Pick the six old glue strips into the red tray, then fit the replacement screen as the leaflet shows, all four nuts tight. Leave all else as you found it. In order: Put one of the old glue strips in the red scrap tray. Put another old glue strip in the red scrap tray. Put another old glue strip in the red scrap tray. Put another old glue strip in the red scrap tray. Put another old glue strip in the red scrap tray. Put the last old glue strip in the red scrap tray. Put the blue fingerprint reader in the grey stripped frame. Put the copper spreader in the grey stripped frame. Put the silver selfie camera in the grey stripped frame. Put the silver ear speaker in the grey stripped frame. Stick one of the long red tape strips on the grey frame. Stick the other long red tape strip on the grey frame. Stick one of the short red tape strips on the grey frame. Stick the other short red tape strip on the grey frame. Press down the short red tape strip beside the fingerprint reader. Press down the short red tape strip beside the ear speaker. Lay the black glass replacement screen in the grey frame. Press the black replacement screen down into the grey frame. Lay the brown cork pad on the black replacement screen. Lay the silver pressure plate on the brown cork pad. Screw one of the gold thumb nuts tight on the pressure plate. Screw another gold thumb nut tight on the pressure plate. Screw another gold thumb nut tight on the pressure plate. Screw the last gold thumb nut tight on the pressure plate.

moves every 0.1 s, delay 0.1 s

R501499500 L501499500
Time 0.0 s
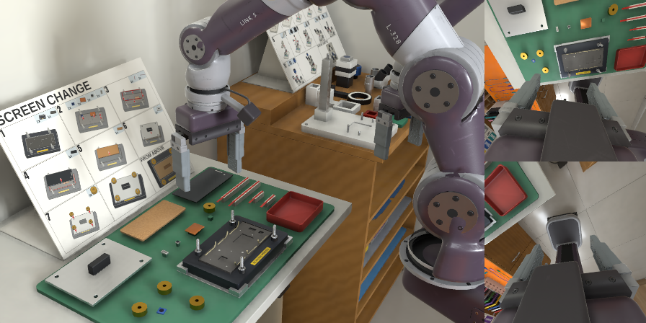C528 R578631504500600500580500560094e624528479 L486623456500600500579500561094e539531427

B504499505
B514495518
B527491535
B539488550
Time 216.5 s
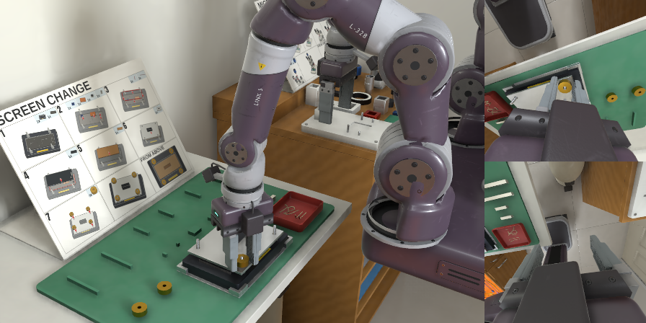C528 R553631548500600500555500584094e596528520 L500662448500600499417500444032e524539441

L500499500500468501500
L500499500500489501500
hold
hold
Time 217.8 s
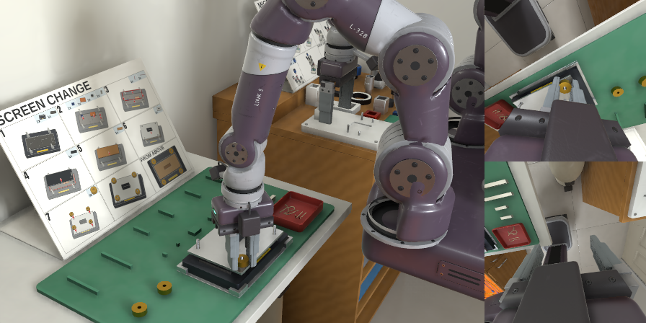C528 R553631548500600500554500584094e596528520 L500662448500600500402500479023e524539441

L501499500500555500500
L501499500500555500500
L501499500500555499500
L501499500500554499500
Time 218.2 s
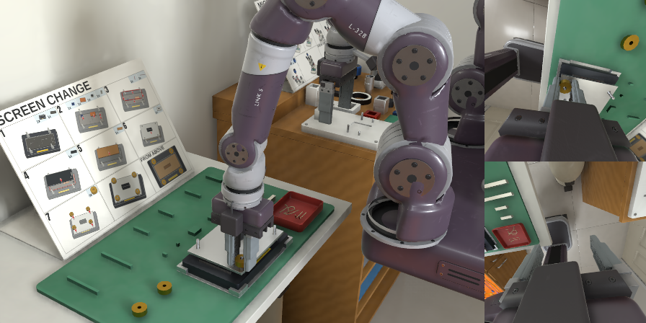C528 R553631548500600500555500584094e596528520 L499662448500600500419500559023e524539441

L501499500500554500500
L501499500500555500500
L501499500499555500500
L501499500499555500500
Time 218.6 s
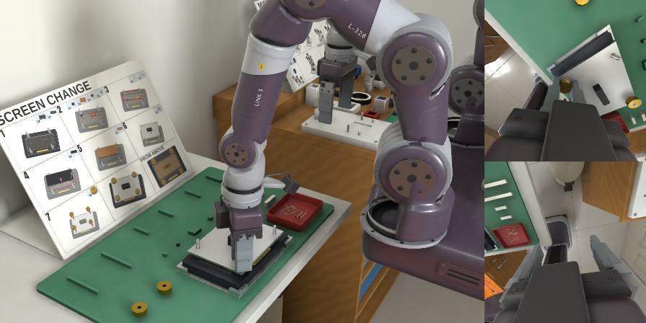C528 R553631548500600500555500584094e596528520 L499662448500600500490500600023e524539441

L501499499499554500500
L501499499499555500500
L501499499499555500500
L501499499499555500500
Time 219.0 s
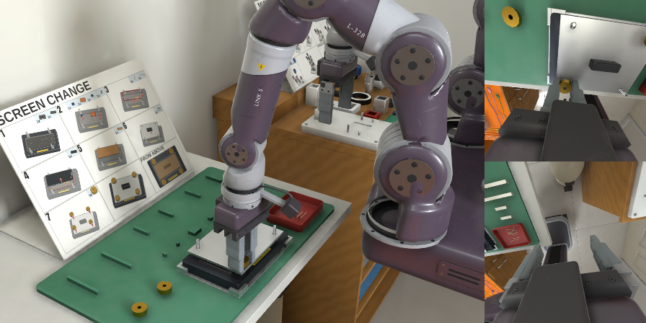C528 R553631548500600500555500584094e596528520 L499662448500600500568500573023e524539441

L501499499499555500500
L501499499499554500500
L501499499499554500500
L500499499500554500500
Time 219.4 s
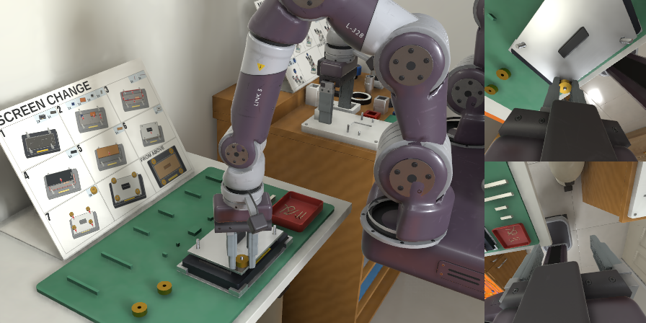C528 R553631548500600500555500584094e596528520 L500662448500600500600500498023e523539441

L500499499500549500500
L500499499500543500500
L500499499500541500500
L500499499500539500500
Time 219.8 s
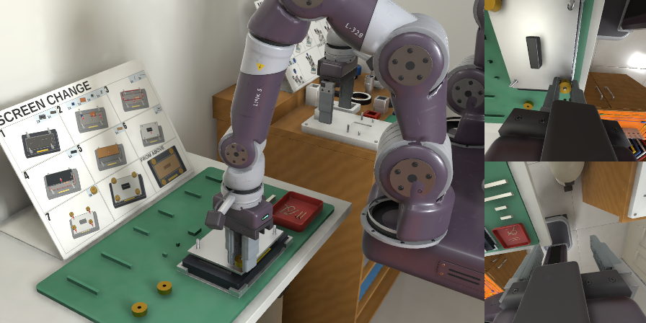C528 R553631548500600500555500584094e596528520 L500662448501600500572500431023e523539441

L500499499500525501500
hold
L501499500500503500500
hold
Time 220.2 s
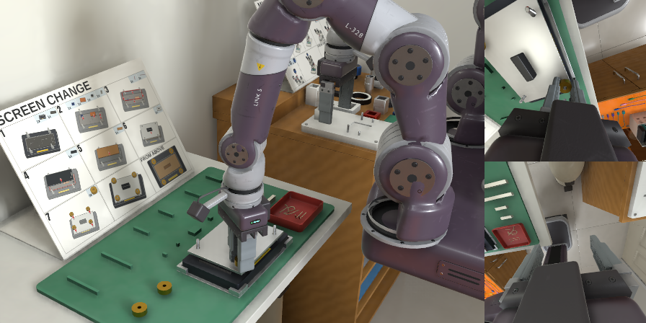C528 R553631548500600500555500584094e596528520 L499662448500600500544500410023e523538441

hold
L501499500500502500510
L501499500500502500509
hold
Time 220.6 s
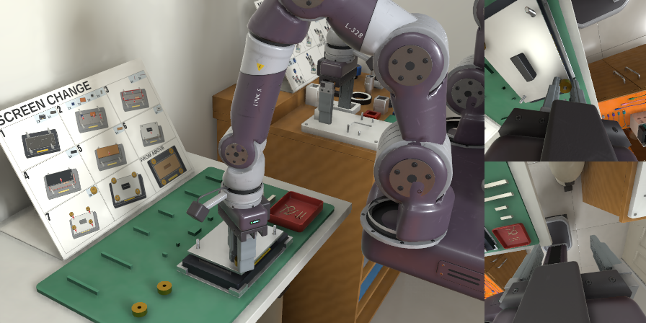C528 R553631548500600500554500584094e596528520 L499662448500600500543500410029e523538441

hold
L501499499
L501493499
L499487499500498500500
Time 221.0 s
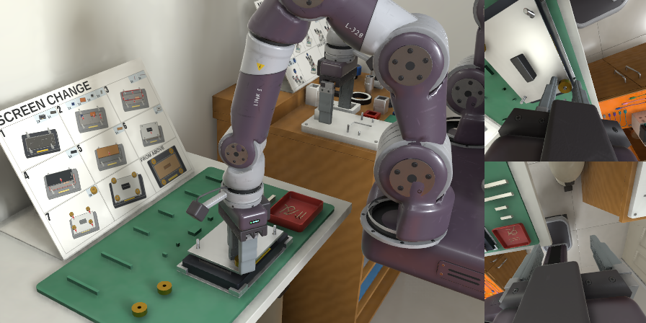C528 R553631548500600500555500584094e596528520 L500662448500600500542500409032e523538441

L492485498500488500500
L485486497500476500500
L483491496500466500500
L483496496499460500504
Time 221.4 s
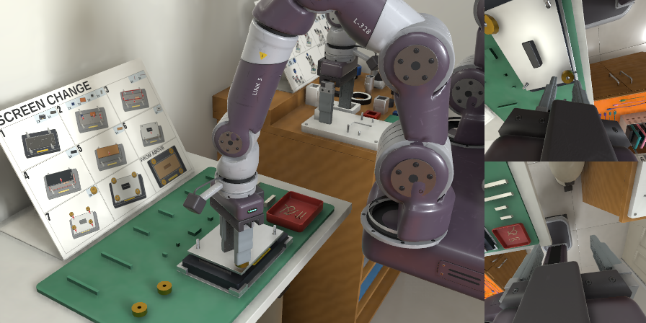C528 R553631548500600500555500584094e596528520 L496656447500600500558500419032e526535439

L484498497499457500500
L485499497500455500500
L486499497500456501500
L487499497500456501500
